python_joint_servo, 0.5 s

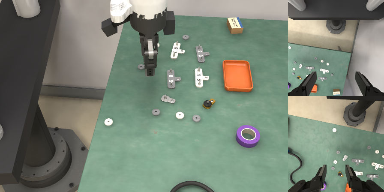R joints 30 38 69 71 -35 94 -145, 557 -372 208, -1 0 -100, -4 100 0, 45. L joints 39 31 0 41 0 108 141, 460 1 323, 0 0 -100, 0 100 0, 85. Camera 543 -953 730, 0 67 -74, 100 -3 -3
right.servo_j([0.520, 0.658, 1.209, 1.239, -0.605, 1.632, -2.537])
right.gripper.move(0.045)
left.servo_j([0.686, 0.544, -0.002, 0.713, 0.001, 1.881, 2.454])
left.gripper.move(0.085)

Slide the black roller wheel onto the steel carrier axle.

right.servo_j([0.376, 0.891, 1.079, 1.011, -0.757, 1.596, -2.610])
right.gripper.move(0.036)
left.servo_j([0.685, 0.547, -0.002, 0.709, 0.001, 1.884, 2.454])
